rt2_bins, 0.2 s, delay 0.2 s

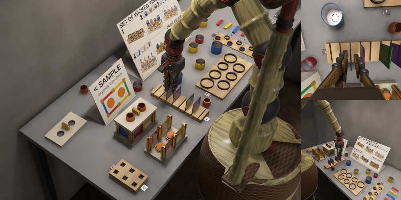R 465 -61 80, -1 0 -100, -100 -9 1, 16. Base. Camera -300 985 1398, 44 -52 -74, -75 -66 2

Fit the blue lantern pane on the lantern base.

0 128 128 128 128 128 128 255 128 128 128
